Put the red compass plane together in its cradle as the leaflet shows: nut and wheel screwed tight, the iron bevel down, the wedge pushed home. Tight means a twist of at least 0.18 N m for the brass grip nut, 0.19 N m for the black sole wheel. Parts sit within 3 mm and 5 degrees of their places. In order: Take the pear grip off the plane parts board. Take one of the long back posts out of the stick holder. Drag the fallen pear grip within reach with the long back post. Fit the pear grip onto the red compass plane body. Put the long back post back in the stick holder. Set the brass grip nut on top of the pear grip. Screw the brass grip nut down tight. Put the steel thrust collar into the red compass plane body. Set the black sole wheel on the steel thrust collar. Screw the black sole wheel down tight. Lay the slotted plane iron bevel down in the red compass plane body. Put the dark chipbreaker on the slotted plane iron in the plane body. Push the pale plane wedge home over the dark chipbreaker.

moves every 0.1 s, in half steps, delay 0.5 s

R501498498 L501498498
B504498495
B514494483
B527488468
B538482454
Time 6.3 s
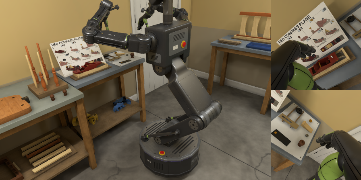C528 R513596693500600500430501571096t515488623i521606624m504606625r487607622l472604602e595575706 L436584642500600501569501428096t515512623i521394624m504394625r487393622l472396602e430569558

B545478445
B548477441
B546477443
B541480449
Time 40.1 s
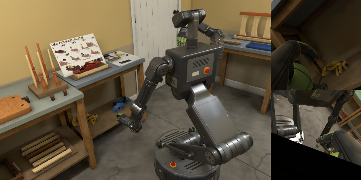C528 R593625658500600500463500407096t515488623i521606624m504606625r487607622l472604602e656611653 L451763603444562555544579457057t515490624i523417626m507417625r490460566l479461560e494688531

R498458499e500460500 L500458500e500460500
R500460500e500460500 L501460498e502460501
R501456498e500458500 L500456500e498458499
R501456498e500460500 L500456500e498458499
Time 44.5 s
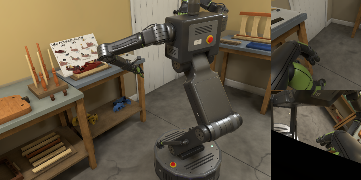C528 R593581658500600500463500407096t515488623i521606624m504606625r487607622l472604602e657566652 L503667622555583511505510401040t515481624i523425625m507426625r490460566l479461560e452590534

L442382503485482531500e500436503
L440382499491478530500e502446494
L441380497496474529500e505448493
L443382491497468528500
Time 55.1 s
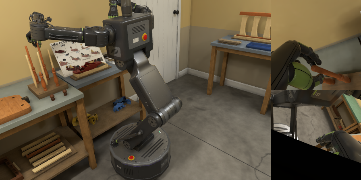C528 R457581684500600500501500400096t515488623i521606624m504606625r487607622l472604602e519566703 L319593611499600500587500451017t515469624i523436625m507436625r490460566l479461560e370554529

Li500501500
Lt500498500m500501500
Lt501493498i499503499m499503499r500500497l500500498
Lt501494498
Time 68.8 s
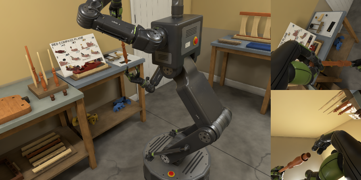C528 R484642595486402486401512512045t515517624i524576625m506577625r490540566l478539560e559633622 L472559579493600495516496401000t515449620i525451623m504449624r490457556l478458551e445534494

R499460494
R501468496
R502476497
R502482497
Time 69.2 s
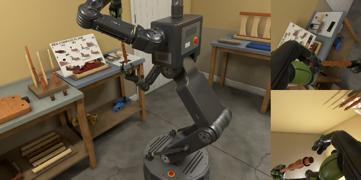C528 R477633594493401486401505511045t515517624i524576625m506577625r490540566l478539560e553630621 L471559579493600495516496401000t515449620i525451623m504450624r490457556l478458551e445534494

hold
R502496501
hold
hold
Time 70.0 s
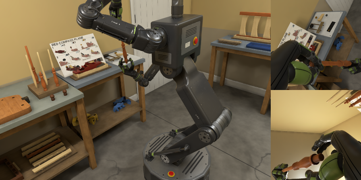C528 R476625593493401486401505511045t515517624i524576625m506577625r490540566l478539560e554627626 L472559579493600495516496401000t515449620i525451623m504450624r490457556l478458551e445534494

Rt500503500i500496500m500496500
Rt500503500i500496500m500496500
Rt500503500i500496500m500496500
Rt500503500i500496500m500496500
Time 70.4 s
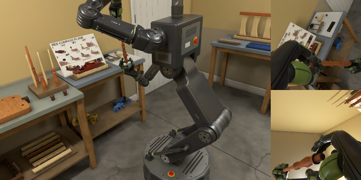C528 R477625594493401486401505511038t515520624i524573625m506573625r490540566l478539560e554627627 L472559579493600495516496401000t515449620i525451623m504449624r490457556l478458551e445534494

Rt500503500i500496500m500496500
Rt500498500i500496500m500496500
Ri500496500m500496500
Ri500496500m500496500
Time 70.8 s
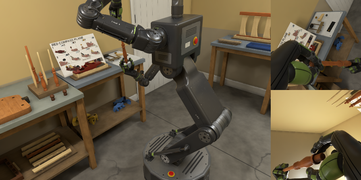C528 R477625594493401486401505511030t515523624i524568625m506568625r490540566l478539560e554627627 L472559579493600495516496401000t515449620i525451623m504449624r490457556l478458551e445534494

Ri500496500m500496500
Ri500496500m500496500
Ri500496500m500496500
Rt500503500i499500500m501500500
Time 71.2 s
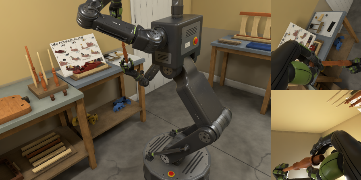C528 R477625594493401486401505511025t515524624i524564625m506564625r490540566l478539560e554627627 L472559579493600495516496401000t515449620i525451623m504449624r490457556l478458551e445534494

Rt500510499i499498499m500498499r500500498l501500498
Rt501516497i499495498m500495497r500500497
Rt501517496i499492497m499492496l501500497 L503498500499500502500
Rt501517496i499490497m499491496r500500497l501500497
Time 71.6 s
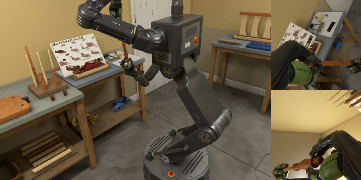C528 R477625594493401486401505511023t515522624i524559625m506559625r490540566l478539560e554627627 L472559579493600495516496401000t515449620i525451623m504449624r490457556l478458551e445534494

Rt501516496r500500497
Rm500491497l501501498
Rr500500497l500500498
Rt502519495i498490496m500491496l500500498
Rt502525492i497488495m500489494r500501497l500500498
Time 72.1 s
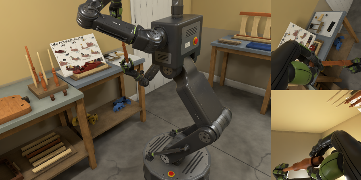C528 R477625594493401486401505511019t515526624i524559625m506559625r490540564l479539558e554627627 L472559579493600494516496401000t515449620i525451623m504449624r490457556l478458551e445534495

Rt502526492i497487495m500488494l500501498
Rt502528491i497486495m499487494r500501498l500501498
Rr500501498
Rl500501499
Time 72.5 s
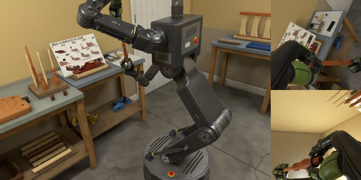C528 R477625594493401486401505511018t515525624i524558625m506558625r490540560l479540555e554627627 L472559579492600494516496401000t515449620i525451623m504449624r490457556l478458551e445534495

Rr500501499l500501499
Rr500502499
L503494500
L503488500
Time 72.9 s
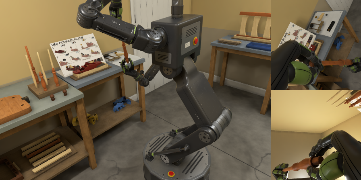C528 R477625594493401486401505511017t515525624i524557625m506558625r490541558l478540553e554627627 L472559579492600494516496401000t515449620i525451623m504449624r490457556l478458551e445534495

L501484498
L501484498
L501482498
L503484500
L503484500
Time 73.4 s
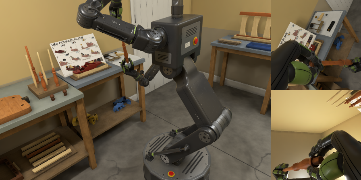C528 R477625594493401486401505511017t515526624i525557625m504557625r490543556l478541551e554627627 L472558579492600494516495401000t515449620i525451623m504449624r490457556l478458551e445534495

L502488497
Rt503527491i496485494m501488494r499500500 L502488497
L501488498
L503486500
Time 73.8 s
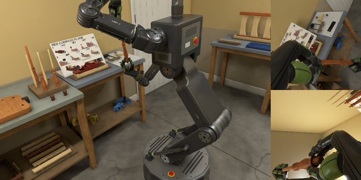C528 R477625594493401486401506511016t515526624i525557625m504557625r490543556l478541551e554627627 L471555579492600494516496401000t515448620i525451623m504450623r490457556l478458551e446533495

L503486500
L501486498t503486493i496508497m501510495r500499499l500500499
L502488497t501494497i498504499m501506498r500499498l500499498
Lt500502500i499500500m500502499
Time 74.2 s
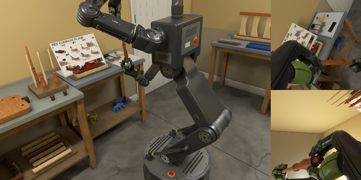C528 R477625594493401486401505511017t515526624i524557626m505557625r490543556l478541551e554627627 L471553578492600494516496401000t515448620i524451623m504450623r490457556l478458551e446532495

Lt498508502i500499501m498499501r500499498
Lt498508502i500499501m499498501r500501502l501501502
Lt498507502r500501504l501502503
Lr500502505l501502504
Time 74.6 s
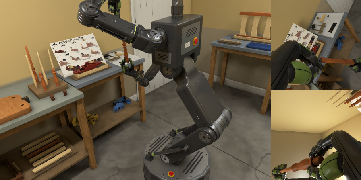C528 R477625594493401486401505511017t515526624i524557626m506558625r490543556l478541551e554627627 L471550578492600494516496401000t517449620i524448625m507450624r490456555l478458550e446531495

Ll501501503
L504498501r500501502
Lr500500502l500501502
Lt498506501r500500501
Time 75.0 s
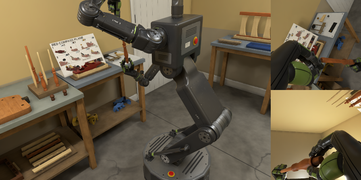C528 R477625594493401486401505511017t515526624i524557626m506558625r490543556l478541551e554627627 L471550578492600494516496401000t516452621i525447626m505450624r490457555l478458550e447531495

hold
Lt499506501m500497502
hold
R503500507498502499500
R504506518497508498500 Lt500496499i499504499m499502499r500500501
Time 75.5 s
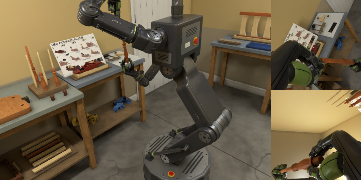C528 R477625594493401486401505511017t515526624i524557626m506558625r490543556l478541551e554627627 L471550578492600494516496401000t516453620i525447626m505451624r490458560l478460555e447531495

R504516535493514495500 Lt499506502i500502500m500500501r500502506l501501505
R504526550493518493500t504527490 Lt499506502m501500500
R506536563490522490500 Lt500505502m501500500
R510544576487526488500e520510500 Ll500500501
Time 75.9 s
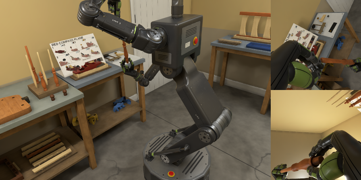C528 R477625594493401486401505511017t515526624i524557626m506558625r490543556l478541551e554627627 L471550578492600494516496401000t515457621i525447626m505448626r490458560l478460555e447531495

R518550582486526485500e522510501 Li499501500
R523550581486526485500 Lt501501500i499502499m500502499
R529552577485528487500 L504498501t502489496i497508497m500507496r500499498l500499498
R532554572483526486500 Lt503478491i496512494m500512493r500500497l501500497
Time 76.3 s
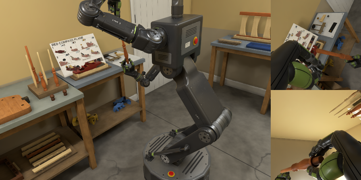C528 R477630603487401491403511521017t515526624i524558626m506558625r490543556l478541551e557629627 L471550578492600494516496401000t514462623i525449626m505448626r490460565l479461559e447531495

R538554571483526486500 Lt504474488i496513493m499513492l501500497
R543552570485526487500 Lt502485493i498508496m499507496r500500497l501499497
R547554565485526487500 Lt501494497i500504498m498502499r500500497l501500497
R550554560484524488500 Lt500503500i502500500m499498501r500500497l500500498
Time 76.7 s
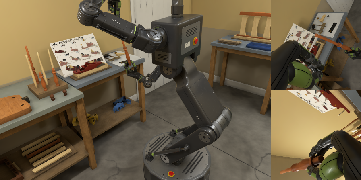C528 R481642621476403505411524538017t516526624i524558626m506558625r490543556l478541551e562631627 L471550578492600494516496401000t515462623i524451625m505449625r490460566l479461560e447531495

R556554560484524488500 Lt500505501m500497501r500500497l500500498
R560554557484524488500 Lm500498501
R564554551484524488500 Lr499499499l500499499
R567552548483524490500 Lt500495499i499503499m500503499r499498500l500499501
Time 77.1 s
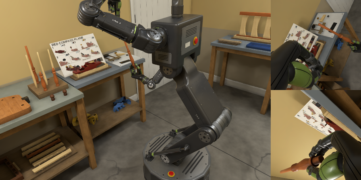C528 R489654637469407522423538551017t516526624i524558626m506558625r490543556l478541551e568634625 L471550578492600494516496401000t515457621i523451625m506453623r490460562l479460556e447531495

R567552543481524492500e524506497 Lt502483494i497508497m499508496
R571552538481524492500e524506497 Lt503474488i496513494m499512493r500498499l500500499
R576550535481524492500e529506494 Lt503480491i497510495m500509494r500499497l500499498
R577550530481524492500 Lt501491496i498506497m500504497
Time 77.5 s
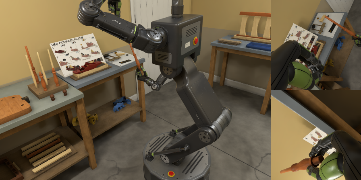C528 R501667651466414538437551559017t516526624i524558626m506558625r490543556l478541551e575637623 L471550578492600494516496401000t515462622i524451625m505450624r491460559l479460553e447531495

R577550526481524492500 Lt500501500i497500500m499500500r500499497l500499498
R580550523480524493500 Lt499507502i499498501m500497502l500499498
R581550521480524493500 Lm501497502r500499500l501500500
R582548516480522493500 Lr500501502l501501502
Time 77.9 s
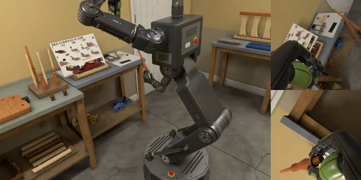C528 R516680660469423556452563561017t516526624i524558626m506558625r490543556l478541551e581639622 L471550578492600494516496401000t516456621i525453624m506453623r490458559l478459554e447531495

R582548512479522495500 Lr500501503
R583548508479522495500 Lt501489496i498506497m500505497r500501503l500501503
R584548503479522495500 Lt503478491i496511495m499511494r500500501l500500501
R583548500479522495500t502527491i497484493 Lt503475488i496512494m499512492r500500499l500500499
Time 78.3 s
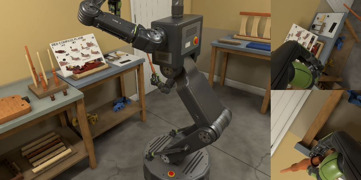C528 R536693667477435573469576558017t516526624i524558626m506558625r490543556l478541551e589641619 L471550578492600494516496401000t515460622i524450625m505452624r490457556l478458551e447531495

R584546496479522495500 Lt502485494i497507497m498507496r500499497l500499498
R585544494480524498500 Lt501495498i498503499m497502499l500499498
R586544490480524498500 Lt500505501i498498501m499498501r500499498l500499498
R584544486480522498500 Lt500506502i500499501m502497502
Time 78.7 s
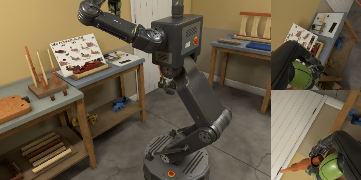C528 R552703670486447584480584550017t516526624i524558626m506558625r490543556l478541551e594641618 L471550578492600494516496401000t515460622i524452624m506452624r490458559l478459554e446531495

R583542480478522499500 Lt500505501r500500501l501501501
R583542476478524499500 Lt500502501r500501503l501501502
R583540473478524499500 Lt501489496i498506497m499505497l501501503
R584538472477524501500 Lt503478490i496511494m499511493l500500501
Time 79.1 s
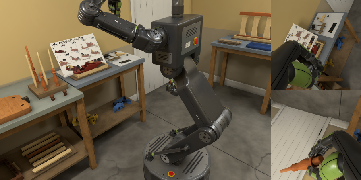C528 R571714669500461592491592539017t515526624i525557625m506558625r490543556l478541551e599642615 L471550578492600494516496401000t515457621i524451625m504453623r490457557l478458552e446531495

R582536468479524502500 Lt503475488i496512494m499512492r499500499l500500499
R580534464480524503500e521496495 Lt502486494i497507497m499507496r499499497
R579532458480526503500 Lt501496498i497502499m498502499l500499498
R579530455480526503500 Lt500505502i498498501m500498502r500499498l500499498
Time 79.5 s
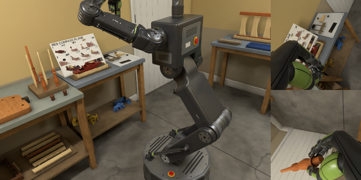C528 R592726664518478596498597522017t515526624i525557625m506558625r490543556l478541551e606642612 L471550578492600494516496401000t515461622i524452625m506451625r490458559l479459553e446531495

R570528457482524504500 Lt500507502i499498501m502496502
R558522463485522504500 Lr500500501l501501501
R544516470489518502500t504527491m499488494 Lr500501503l501501503
R532510476492512501500 Lt500495499i499504499m500502499r500501504l501501503
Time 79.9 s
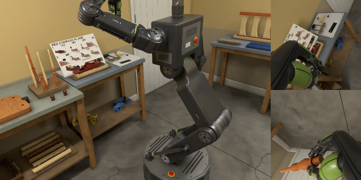C528 R609734657533492594499600509017t515526624i525557625m506558625r490543556l478541551e610641611 L471550578492600494516496401000t516456621i526453624m504454623r490458557l478459552e446531495

R521506481493508503500 Lt502483494i497509496m499508496r500501502
R514502488496506502500 Lt503474488i496513493m499512492r500500499l500500499
R506500495 Lt503481491i497510495m500509494r500499497l500499498
R501500498500502500500 Lt501491496i498505498m500504498
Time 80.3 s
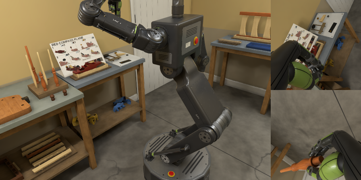C528 R625741648550505586496600496016t515526624i525557625m506558625r490543556l478541551e615640608 L471550578492600494516496401000t515462622i524450626m506451625r490458557l478459552e446531495

Lt500501500i498500500m500499501r500499498l500499498
Rt504527491i495484493 Lt499507502i499499501m500497502r500499498l500499498
Lr499500500l501500500
Lr500501502l501501502
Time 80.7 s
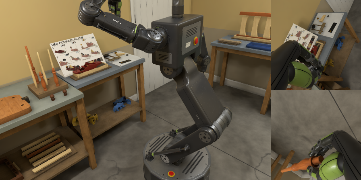C528 R628742644554509584495600493016t515526624i525557625m505557625r490543556l478541551e617640607 L471550578492600494516496401000t515456621i525453624m505454623r490458559l478459553e446531495

Lr500501503l501502503
R498498499 Lt501489496i498506497m500505497r500501503l500501503
Lt502478491i496511495m500510494r500500501l500500501
Lt503475489i496512494m499512493r500500499l500499499
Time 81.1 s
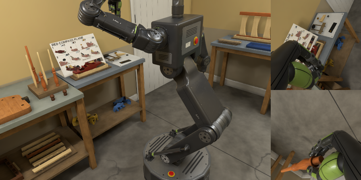C528 R628742644554509584495600493017t515526624i524557625m505557625r490543556l478541551e617640607 L471550578492600494516496401000t516459622i524450626m505452624r490457556l478458550e446531495

Lt502486494i498507496m500507496r500499497l500499498
Lt501496498i499503498m500502499l500499498
Lt499505501i499498501m499498501r500499498l500499498
Lt499506501m499497501 B500501504
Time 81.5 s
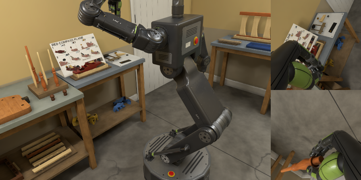C528 R628742644554509584495600493017t516526624i523558625m505557625r490543556l478541551e617640607 L471550578492600494516496401000t515460622i524452625m505452624r490458559l478460554e446531495

Lr500500501l501501501 B500503511
Lr500501502l501501502 B500505519
R498496499 Lt500495499i499503499m500503499r500501503l501502503 B501507525
Rt502527491 Lt502483494i497508496m500508496 B501509532
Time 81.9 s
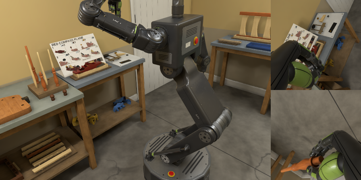C528 R628742644554509584495600493017t516526624i523558625m505557625r490543556l478541551e617640607 L471550578492600494516496401000t516457621i525451624m506453624r490457557l478458552e446531495

Lt503474489i496513494m499512493r499500500l501500500 B501510539
Lt500504503i500497501m501497502r500502507l500501506 B500512545
Lt499505503m500496502 B500514551
Lt498505502i498496501m498496502 B501515557
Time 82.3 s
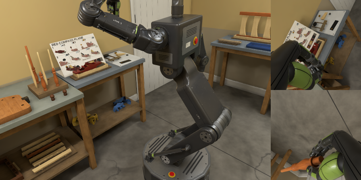C528 R622742646551509586495600492017t516526624i523558625m505557625r490543556l478541551e614640608 L469550574492600494520495402000t515462622i524451625m505450624r490458558l478459552e447531491

Lt499501501i499499500 B501516562
B501518567
B501520571
Lt500498500 B500520574
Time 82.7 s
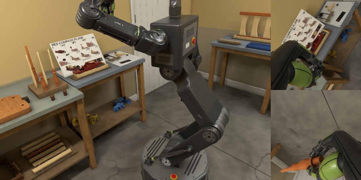C528 R605742649540509591496600492017t515526624i523558625m505557625r490543556l478541551e602640611 L461550559493600493532495405000t517457622i526451625m507452625r490460562l479461556e450531475

Lt500496498i499504499m500503498 B500521578
Lt502484494i497509496m500509495r500499498l501500498 B500521580
Lt503474488i495514494m499514492r500500497 B500522582
Lt503477489i496512494m499512493r500500497l501499497 B501522582
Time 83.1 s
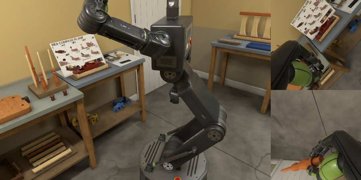C528 R577742651521509597498600491017t515526624i523558625m505557625r490543556l478541551e583640612 L454550534495600492549496413000t515460624i525449626m506449626r490460566l478461559e458531450

Rt501527491m500489495 Lt502487494i498508497m499506497r500500497l501499497 B501522584
Lt501496498i500504498m499502499r500500497 B500522583
Lt500503500i499500500m499499501r500500497l500500498 B500523582
Li499500500r500500497l500500498 B501522582
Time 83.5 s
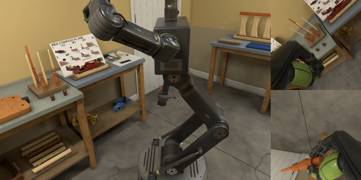C528 R543742644498509600500600491017t515526624i523558625m505557625r490543556l478541551e558640609 L451550501497600491569496427000t515457623i524451625m506451624r490460565l479461559e475531422

Li500501500r500499498 B501521580
B500521577
Lr500499500 B500520574
Lt500499500r499499501l500500501 B501518569
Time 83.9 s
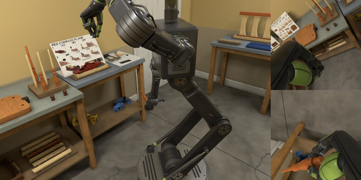C528 R506742627470509595502600491017t514526624i523557625m505557625r490543556l478541551e528640595 L458550464500600490586496450000t515457623i524450625m506451625r490460561l479460555e507531392

B501517565
B500517561
B500515556
Lm501501499 B501513550
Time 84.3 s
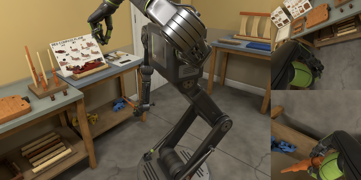C528 R483742607450509586504600492017t514526624i523557625m505557625r490543556l478541551e513640583 L471550438502600490595496469000t515459623i524450626m505451625r490459559l479460554e530531380

Lt500498500i499502499 B501512544
B501510537
B500508530
B500506524
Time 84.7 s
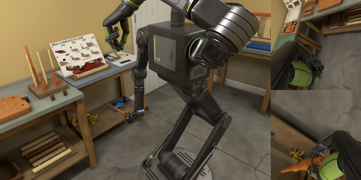C528 R466742586435509575506600493017t514526624i523557625m505557625r490543556l478541551e500640567 L486550417503600491599496488000t515459623i524450626m505451625r490459560l478460555e557531371

B500505517
B501503510
hold
hold
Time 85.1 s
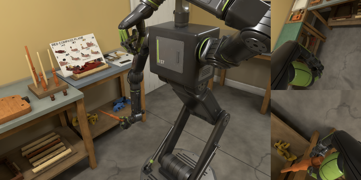C528 R457742570426509566506600494017t514526624i523557625m505557625r490543556l478541551e492640555 L499550405504600491600496501000t515458623i524450625m506451625r490459560l478460555e576531368

hold
hold
hold
hold
